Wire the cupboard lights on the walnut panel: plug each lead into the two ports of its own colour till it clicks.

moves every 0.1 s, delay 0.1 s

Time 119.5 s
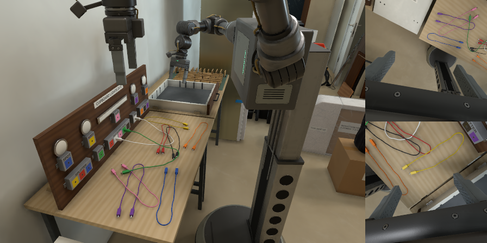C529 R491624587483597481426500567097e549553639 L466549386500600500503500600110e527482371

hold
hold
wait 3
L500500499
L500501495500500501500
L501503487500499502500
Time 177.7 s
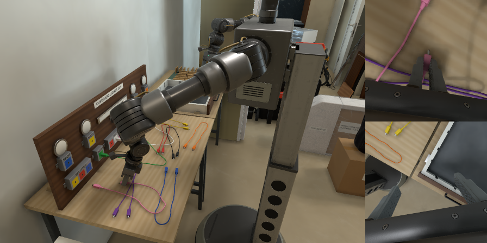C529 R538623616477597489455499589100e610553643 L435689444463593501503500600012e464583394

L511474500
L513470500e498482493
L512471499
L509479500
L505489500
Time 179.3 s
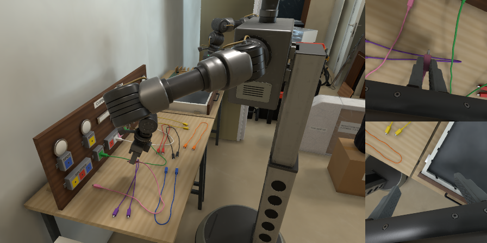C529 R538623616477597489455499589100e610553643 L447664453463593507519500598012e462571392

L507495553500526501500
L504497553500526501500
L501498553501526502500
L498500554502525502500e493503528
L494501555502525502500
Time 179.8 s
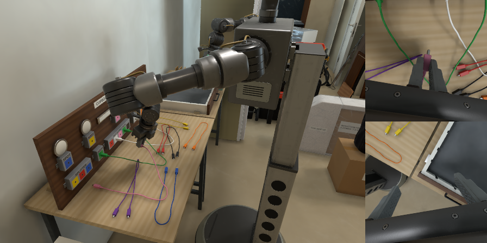C529 R538623616477597489455499589100e610553643 L450662480469592524561501579012e457571407

L490502555502524501500
L486504554503520501500
L484505543502506502500
L482505526501484502500e498505534
L482504511501468501500
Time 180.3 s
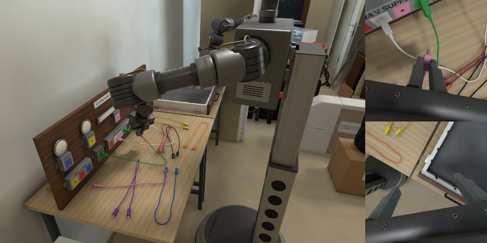C529 R537623616477597489455499589100e610553643 L444664505474590534580500561012e455574424

L483504505500462500500
L481505504500464500500
L476508505500469500500
L473510506500478501500
L476510506499489501500e504504521
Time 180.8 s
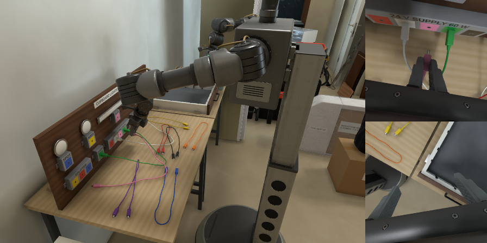C529 R538623616477597489455499589100e610553643 L433667509460590514533500595012e456579441

L483507503e502501511
L492503501500500500500e500499503
hold
hold
hold
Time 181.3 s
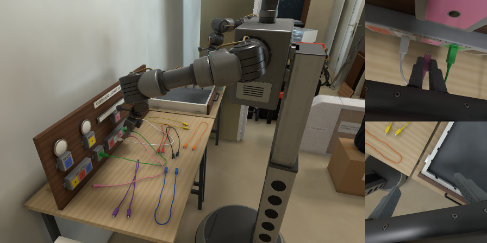C529 R538623616477597489455499589100e610553643 L428670511458590512527500596012e458580447

L498500501
L495500501501499500500
L492500502
L490500502
L489499503
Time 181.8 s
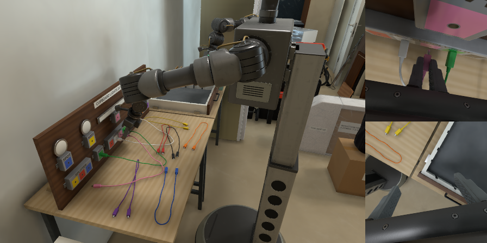C529 R538623616477597489455499589100e610553643 L425670511458590512527500596012e458580447

L488499503
L487499503
L486500504
L488500503
hold
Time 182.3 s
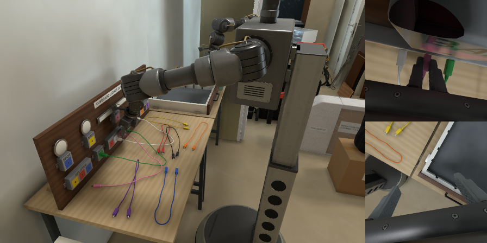C529 R538623616477597489455499589100e610553643 L422670512460591511527500596012e458580449

hold
hold
L494500501
L497500501
L500500500
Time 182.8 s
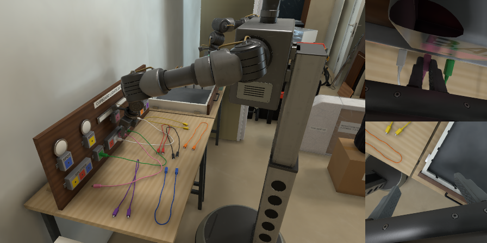C529 R538623616477597489455499589100e610553643 L422670512459591512527500596012e458580449

L502500500
hold
hold
L502500500500500500520
hold
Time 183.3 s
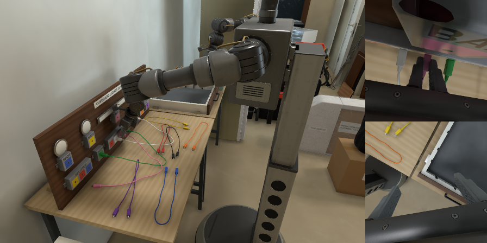C529 R537623616477597489455499589100e610553643 L422670512458590512527500596012e458580448

hold
hold
L501499499
L507495498
L515489495e497493494
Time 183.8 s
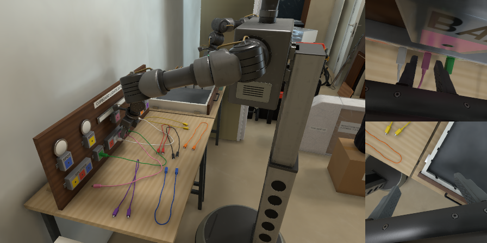C529 R538623616477597489455499589100e610553643 L423670512458590512527500596032e458580448

L528482490e495489488
L538479482e495490482
L540484465500497500500e496496471
L534494448500495499500e499505458
L525502437499494499500e508529443
